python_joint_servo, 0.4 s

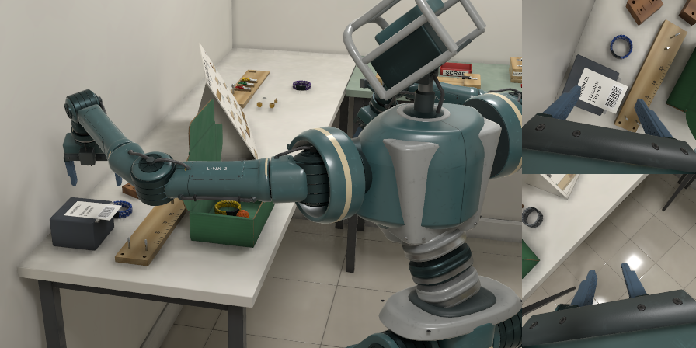R joints 73 53 -66 116 -114 83 43, 500 -199 938, 44 12 -89, 26 -97 0, 43. L joints 81 58 -61 55 -97 91 -35, 566 504 956, 23 -14 -96, -49 -87 0, 94. Torso joints 334. Base. Camera -1108 971 1739, 80 -43 -41, -47 -88 0
right.servo_j([1.269, 0.933, -1.160, 2.020, -1.992, 1.448, 0.758])
right.gripper.move(0.043)
left.servo_j([1.405, 1.007, -1.062, 0.956, -1.701, 1.597, -0.603])
left.gripper.move(0.094)
torso.move(0.334)
base.move(0.000, 0.000, 0.000)

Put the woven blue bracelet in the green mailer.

right.servo_j([1.270, 0.932, -1.161, 2.019, -1.992, 1.449, 0.758])
left.servo_j([1.404, 1.009, -1.062, 0.960, -1.701, 1.595, -0.601])
base.move(-0.001, 0.042, -0.140)
